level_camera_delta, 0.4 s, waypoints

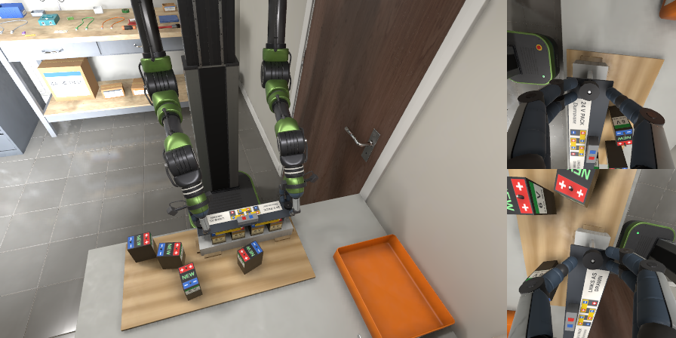R -138 741 447, 0 100 0, -52 0 85, 41, tips 0 -29 146, 12 28 146, -12 28 147. L 154 741 527, 0 100 0, 27 0 -96, 41, tips 0 30 145, 12 -28 146, -12 -28 146. Base. Camera 901, 3 73 68, 100 -4 0

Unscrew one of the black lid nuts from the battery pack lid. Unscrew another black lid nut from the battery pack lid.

R500501501500497500487t500508500i500493499m500493499 L499501502501497500487t500492500i500507500m500507500 B500500500
